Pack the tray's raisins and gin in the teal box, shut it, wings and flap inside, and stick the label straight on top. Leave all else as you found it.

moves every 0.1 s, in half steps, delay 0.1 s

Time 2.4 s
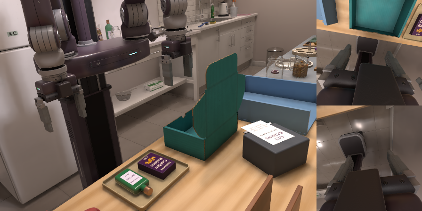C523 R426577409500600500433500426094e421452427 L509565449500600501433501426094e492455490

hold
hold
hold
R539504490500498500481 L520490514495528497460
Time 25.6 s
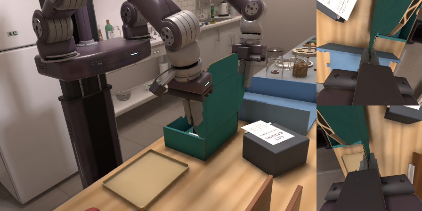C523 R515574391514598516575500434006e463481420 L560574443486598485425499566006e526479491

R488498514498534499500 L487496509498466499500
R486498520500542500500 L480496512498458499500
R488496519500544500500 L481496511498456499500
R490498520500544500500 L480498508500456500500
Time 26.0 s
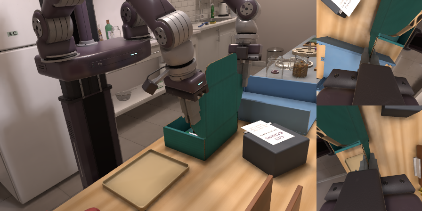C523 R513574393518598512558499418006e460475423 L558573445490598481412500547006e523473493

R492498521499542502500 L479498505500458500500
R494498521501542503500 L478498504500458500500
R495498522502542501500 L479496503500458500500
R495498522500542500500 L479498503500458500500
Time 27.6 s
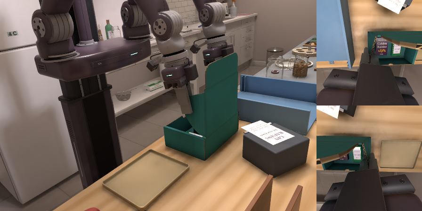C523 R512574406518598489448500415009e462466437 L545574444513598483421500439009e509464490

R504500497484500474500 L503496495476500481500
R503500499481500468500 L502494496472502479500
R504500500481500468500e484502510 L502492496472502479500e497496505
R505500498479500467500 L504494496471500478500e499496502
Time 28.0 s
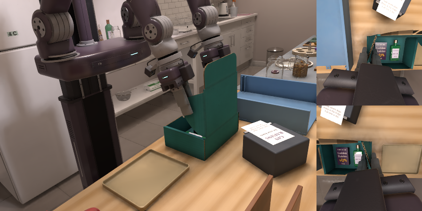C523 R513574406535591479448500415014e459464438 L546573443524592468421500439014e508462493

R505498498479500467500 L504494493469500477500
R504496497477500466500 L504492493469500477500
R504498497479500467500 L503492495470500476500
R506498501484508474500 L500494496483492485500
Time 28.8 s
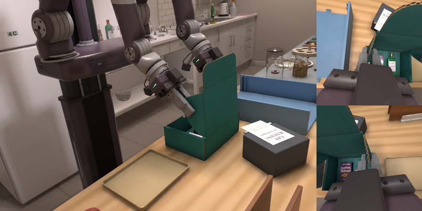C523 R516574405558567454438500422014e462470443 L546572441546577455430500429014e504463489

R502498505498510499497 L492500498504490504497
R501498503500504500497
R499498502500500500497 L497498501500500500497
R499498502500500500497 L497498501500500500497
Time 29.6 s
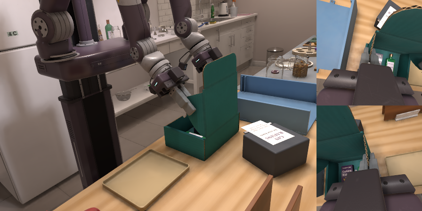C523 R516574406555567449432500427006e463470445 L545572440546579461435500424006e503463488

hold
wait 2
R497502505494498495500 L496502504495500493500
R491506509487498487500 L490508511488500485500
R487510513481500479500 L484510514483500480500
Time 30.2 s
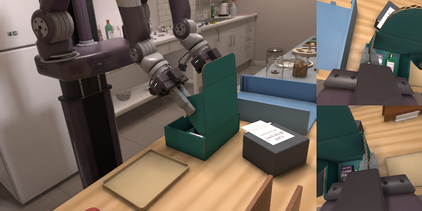C523 R515574406558562447432500426006e464472445 L545573441550575457435500424006e502464488

R486510515480500478500 L484512514481500479500
R487512513481500479500 L485512512480500478500
R487512512481500479500 L485512512480500478500
R487514512480500478500 L486514511480500478500
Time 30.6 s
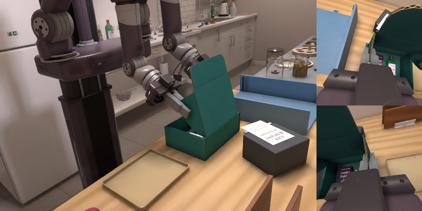C523 R513577409566544439432500426006e467483447 L542575444561560448435499424006e501472483

R487516512480500478500 L486514511481500479500
R487516512481500479500 L487514512481500479500
R489516512481500479500 L488516510482500478500
R490518511480500478500 L489516508480500477500
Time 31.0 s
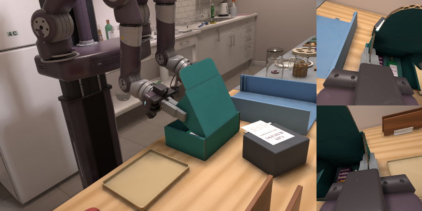C523 R511580411572524435432501426006e471497449 L539579446569543441435499424006e500485478

R491518509480500478500 L489516508480500478500
R491518509481500479500 L488516510480500478500
R491518509481500479500 L488518510481500479500
R492514507488500485500 L492512507488500485500
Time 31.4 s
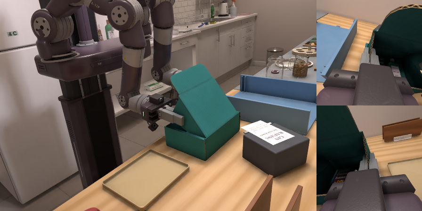C523 R509583412574504433433501426006e472513450 L537583448574523436435499424006e498502474

R494508504495500493500
R496502503 L497498501499500497500
hold
L499498502500500500514
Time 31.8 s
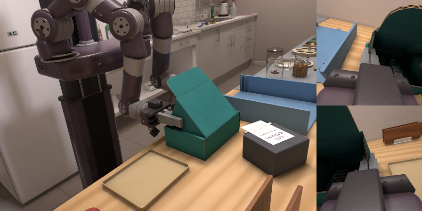C523 R509584413574499433433502426006e472517451 L537583448575519436435499424006e498505474

hold
L497498501
L481494515
L460488536
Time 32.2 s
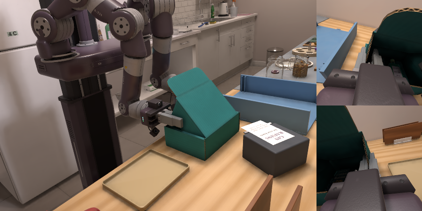C523 R509584413574499433433501426006e472517451 L536583449575519436435499424020e497505473

L451478544509506496500
L458470544521512490500
L467460539534520486500
L474450534543526481532
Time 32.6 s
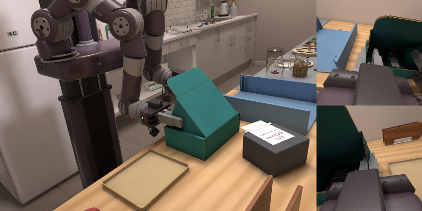C523 R509584413574499433433501426006e472517451 L527577457570524433429512430020e493499475

L478444529548528480500
L480442521551528479500
L481440511551530479500
L482438500551530479500
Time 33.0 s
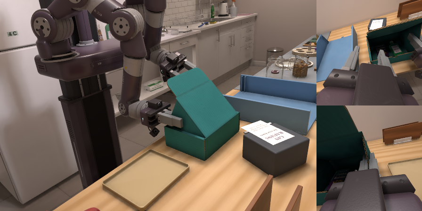C523 R509584413574499433433501426006e472517450 L523566462560540431421544456052e496478482

L483438494551530479500e466368579
L482436491551530479500e450372603
L481436493551530479500e443386617
L483434494551528479500e442406619
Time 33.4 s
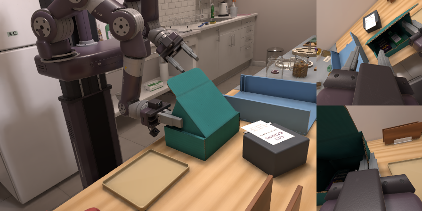C523 R509584413574499433433501426006e472517450 L519553460553556436424565493052e487452501

L488438485551528479500e451430601
L491444473548528481500
L502458447544526484500
L515474422539522486500
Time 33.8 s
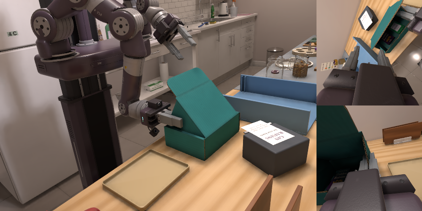C523 R508584413574500433433501426006e472517450 L518542455550569448436570530052e480441514

L525494412531518487500
L528512422523514489500
L528534445514508494500
L527550464
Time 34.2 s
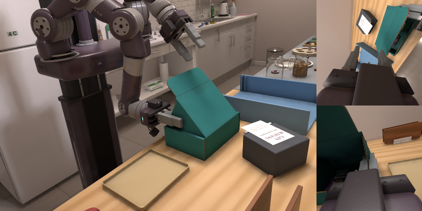C523 R508584413574500433433501426006e472517451 L524545439550574455444567549052e483444502

L520544483
hold
R499500502500500500500
L498498504
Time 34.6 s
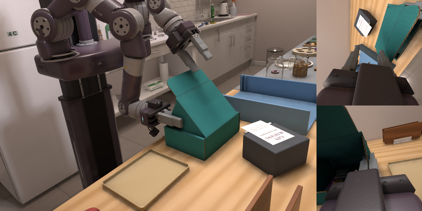C523 R508584413574500433433501426006e472517451 L527550436550574456444567549052e486448496

hold
L495506511500504500500
L486518522500508500500
L482528527
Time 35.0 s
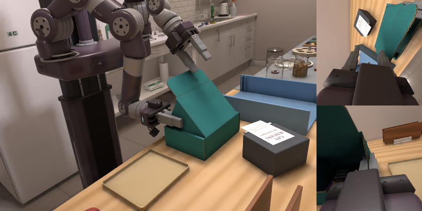C523 R508585413574499433433501426006e472517451 L525552438549574454446567551052e486449497

L481534524500504500500
L486540515
L490546511
R500496500 L499550502
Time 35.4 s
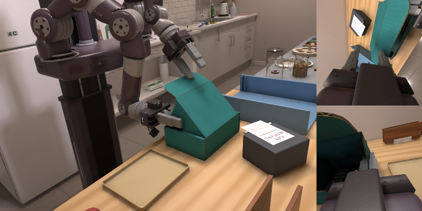C523 R508585413574499433433501426006e472517450 L522560442548574453447567552052e487453493

L507550495
L513542488
L515534488
L511518492
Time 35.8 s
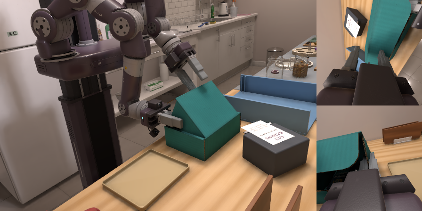C523 R509585413574500433433501426006e472517450 L524568440548574453447567552052e490459487

L503504499
L494488508
R499498502500500500514 L487472513
L489474512
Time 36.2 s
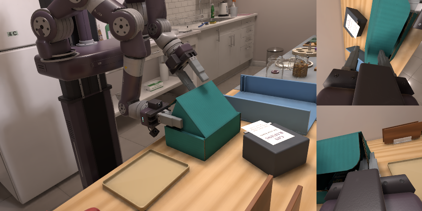C523 R509585413574500433433501426012e472517451 L524566441548574453447567552052e489458489

L495486506
hold
R497498501
R485498512
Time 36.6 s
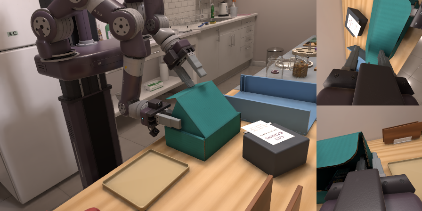C523 R509585413574500433433501426020e472517451 L523565441548574454447567552052e488456490

R467498530
R456498543499500497500
R456496543
R462484512498488513500
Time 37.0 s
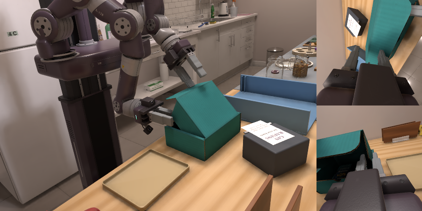C523 R501584420574499433433502426020e471518457 L523565441548574453447567552052e488456490

R469464473498472530500e445424391 Le500502500
R469452446499460542500
R467448441498456544497
R482454446499454542500
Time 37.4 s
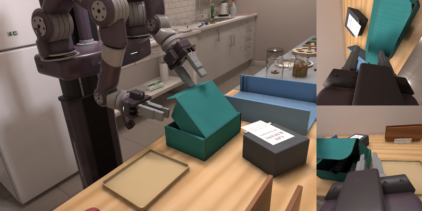C523 R495576411585520452454486413019e457498431 L523565441548574453447567552052e488456490

R505462455499452542497
R532474463498452544497
R557488468498450544497
R569496470498452544497
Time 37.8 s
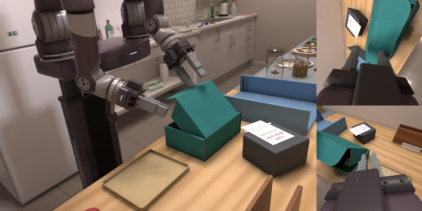C523 R501571403587545481491476403013e445477421 L523565441548574453447567552052e488456490

R572496469498452544497
R569494470499454542497
R570496473499454542500
R571506489498456539497
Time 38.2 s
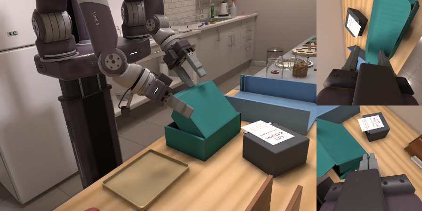C523 R516571397571570508531479407006e451472420 L523565441548574453447567552052e488456490

R575516511500460536500
R579524535502462532500
R579530551503462530500
R575536556503466526500
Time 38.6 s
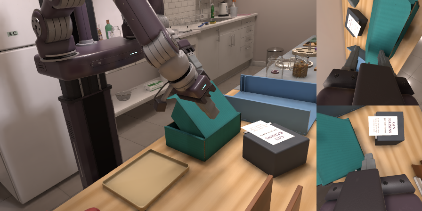C523 R533576403548584526560490421000e465481421 L523565441548574454447567552052e488456490

R569540553502468523500
R553548545503478517500
R532560534
R517562529499498502500
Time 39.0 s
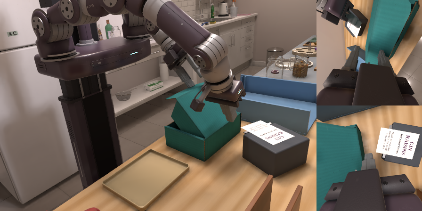C523 R544587412531589533573500431000e475500425 L523565441548574453447567552052e488456490

R509556527
R499540524
R486522522
R483506516
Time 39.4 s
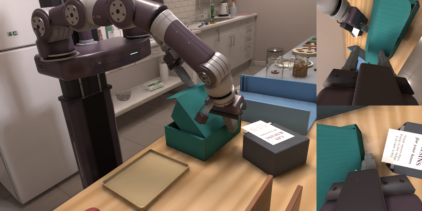C523 R545596416531589533573499432000e477506427 L523565441548574453447567552052e488456490

hold
hold
hold
R496500503 L505512494
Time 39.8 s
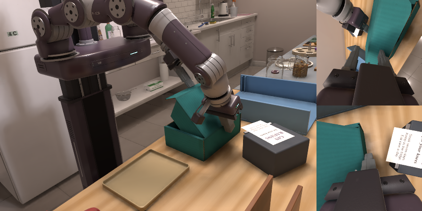C523 R543596417532589532573499431000e477503427 L523565441548574454447567552052e488456490

L511524488500502500489
L512532486502502501500
L508534488503502504500
L505538494506502505500
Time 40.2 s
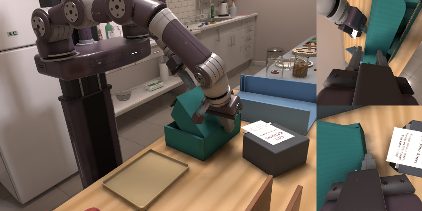C523 R543596418532589532573499432000e477503427 L525571439546576454446565553041e491461486

L503538495506500505500
L501524498
L500510500502500501500
L499502502500500500497
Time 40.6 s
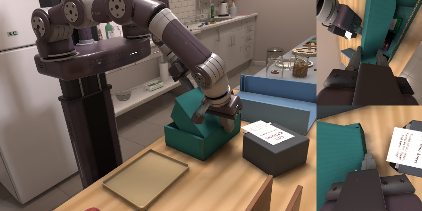C523 R543596418532589532573499431000e477503427 L525576438544578456445562556042e492464484

L500500500500500500496
L500500500500500500510
hold
hold
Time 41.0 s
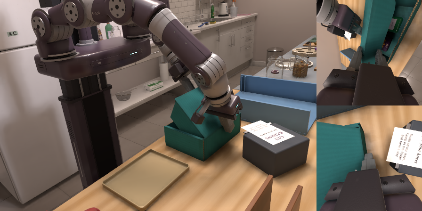C523 R543596418532589532573499432000e477503427 L525576438544579456445562556051e492464484

L499500502500500500490
hold
hold
L499498502500500500497
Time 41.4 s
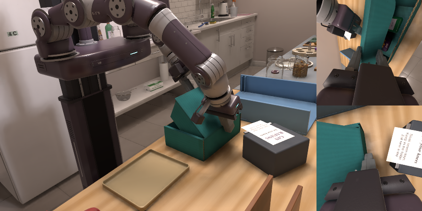C523 R543596418531589532573499432000e477503427 L525576438544579456445562556042e492464484

L499506502503500504500
L499520502507500508500
L498532504512500513500
L498536504515500514500
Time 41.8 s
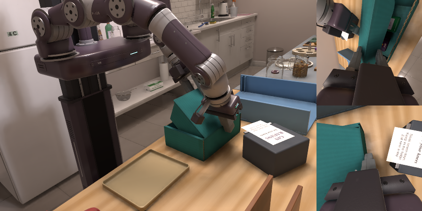C523 R543596418532589532573499432000e477503427 L525579439540583460442556558040e494466483

L494536508516500517500
L490534511516500517500
L489530512513500513500
L489520512
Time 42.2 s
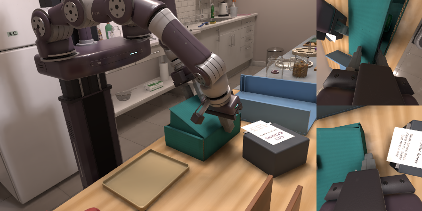C523 R543596418532589532573499431000e477503427 L523586440531590469436544564040e496468480

L487514512503500504515
L486512515
L486510515500500500516
L486510515
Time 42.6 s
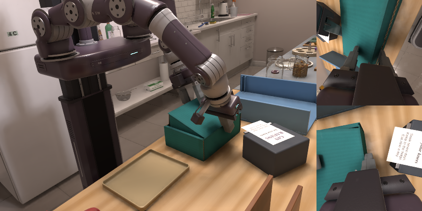C523 R543596418531589533573499431000e477503427 L521589443530591470436542564068e496470480

L488512510500500500514
L490522511
L494526508
L495530506
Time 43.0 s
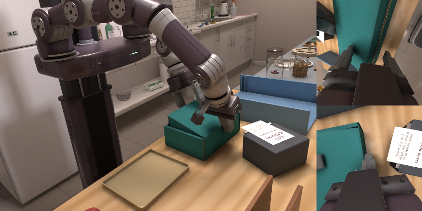C523 R543596418531589533573499431000e477503427 L520592444530590470436543564082e495473479

L496526504
L498522504
L498516504
hold
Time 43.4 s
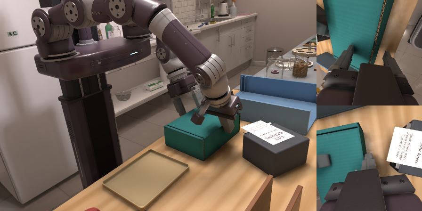C523 R543596418532589533573499431000e477503427 L519597445530590470436543564082e496477477

hold
hold
R499470497 L500456500496504498488
R498442490 L504412496490510493500
R497428487 L513392488485512490500
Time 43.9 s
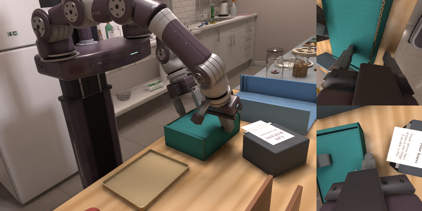C523 R544592417532589533573499431000e476499427 L520592444531589467438545564070e495470481

R492432489498500499500 L522400482485514490500
R480442487 L548418464481516488500
R462456483 L570436446479520485500
R443470480502500501500 L586454432475522483500
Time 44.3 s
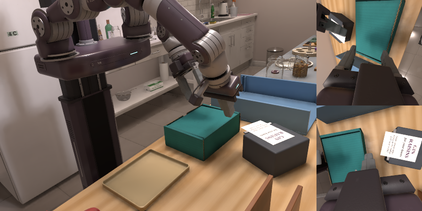C523 R540580414532589532573498431000e472488426 L527573439533582453449557564070e497461489

R429478480 L591466427473522482500
R420482482 L585492433475520483500
R421484483 L574520443480516486500
R449490490 L561552455483512489500
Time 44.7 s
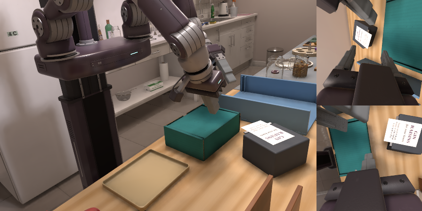C523 R526575409533589532572498431000e464478423 L545570424533569436467573560070e508470488

R479496498 L550566463487510491500
L531550480
hold
hold
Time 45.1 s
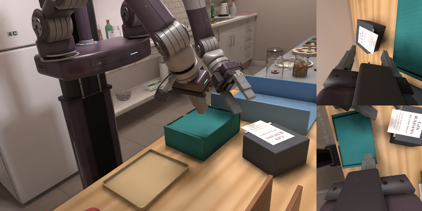C523 R522574408532589532573499431000e463477422 L554580418532563429473578557070e515482484

hold
hold
hold
R502500501
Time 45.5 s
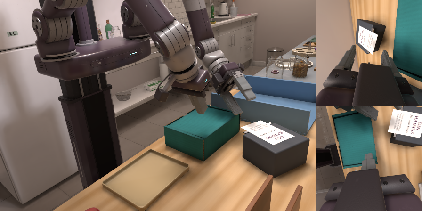C523 R522574408532589532573499431000e463477422 L553580418533562429474578556070e515482484

R500500500
hold
hold
R499498502
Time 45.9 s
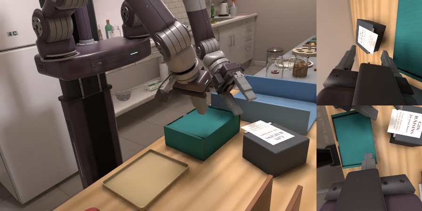C523 R522575408532589532573499431000e463477422 L554580418533562429474578556070e515482484

hold
L505506491
L512520472498500499500
L515530461
L517532457
